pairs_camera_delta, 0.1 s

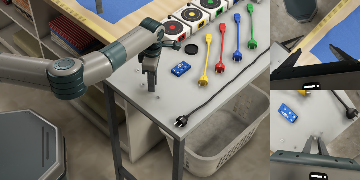R 64 -17 1641, 4 67 74, -20 73 -66, 24. L -150 -370 1850, 4 67 74, -13 -73 67, 128. Camera 1235, -4 -68 -74

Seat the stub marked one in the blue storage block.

R: position x=+1 y=+3 z=+2 rotation rx=-0.1 ry=+0.0 rz=+0.0 | L: position x=+0 y=+0 z=+0
